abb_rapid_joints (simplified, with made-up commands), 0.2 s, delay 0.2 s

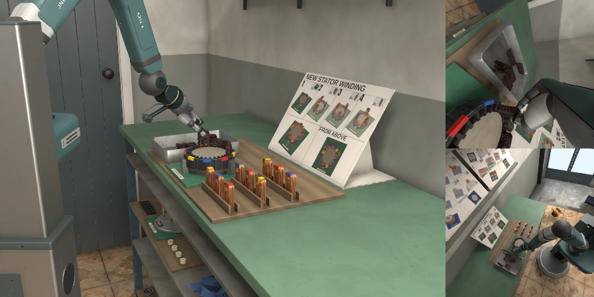R joints 43 33 130 -33 -58, 424 -373 117, -5 -66 -75, 100 -1 -5, 0, tips 15 36 124, 16 57 124, 7 44 63. Torso joints 716. Base. Camera -871 -470 462, 96 3 -29, 3 -100 -1
MoveAbsJ [43.4,32.6,129.6,-33.1,-58.2], v10, fine, tool0;
g_MoveTo 0.0;
Set_thumb [14.9,36.3,123.6];
Set_index [16.1,56.5,124.2];
Set_middle [6.8,44.4,63.0];
Set_torso [716.1];
Set_base [0.0,0.0,0.0];

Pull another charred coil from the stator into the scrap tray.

MoveAbsJ [43.0,22.9,128.3,-19.6,-56.7], v300, fine, tool0;
Set_thumb [21.1,71.4,104.8];
Set_index [22.9,25.5,105.8];
Set_middle [6.8,44.4,62.8];
